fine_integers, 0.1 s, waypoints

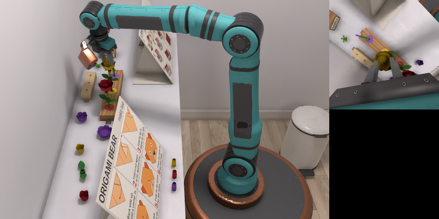R 651 -188 201, -9 -15 -98, -85 52 0, 31. Base. Camera 297 1019 1048, 7 -74 -67, -100 -10 0
65081,-18763,20149,14635,-26018,1296,3118,0,0,0

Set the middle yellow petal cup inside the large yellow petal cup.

65095,-18763,20151,14792,-26055,1219,3018,26,-19,9
